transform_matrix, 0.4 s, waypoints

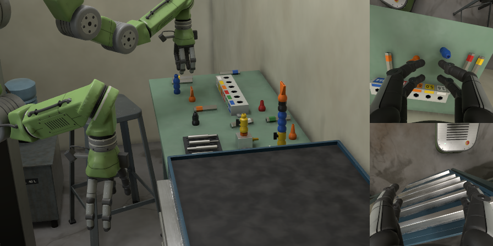R 383 -291 113, 0 0 -100, 0 100 0, 126, tips 18 -74 147, 18 74 147, -18 74 147, -18 -74 147. L 344 657 109, 0 -1 -100, -46 89 -1, 26, tips 18 21 147, 18 -21 147, -18 -21 147, -18 21 147. Base. Camera 834 -1397 835, -22 89 -41, 98 22 -5
right matrix: -1.000 0.000 -0.001 0.383 0.000 1.000 0.000 -0.291 0.001 0.000 -1.000 0.113; gripper: 0.126; thumb: 0.018 -0.074 0.147; index: 0.018 0.074 0.147; middle: -0.018 0.074 0.147; ring: -0.018 -0.074 0.147
left matrix: -0.888 -0.461 -0.001 0.344 -0.461 0.888 -0.007 0.657 0.004 -0.006 -1.000 0.109; gripper: 0.026; thumb: 0.018 0.021 0.147; index: 0.018 -0.021 0.147; middle: -0.018 -0.021 0.147; ring: -0.018 0.021 0.147
base: 0.000 0.000 0.000

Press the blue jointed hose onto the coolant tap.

right matrix: -1.000 0.000 -0.002 0.383 0.000 1.000 0.000 -0.291 0.002 0.000 -1.000 0.113
left matrix: -0.877 -0.481 0.004 0.318 -0.481 0.877 0.002 0.692 -0.004 0.000 -1.000 0.100
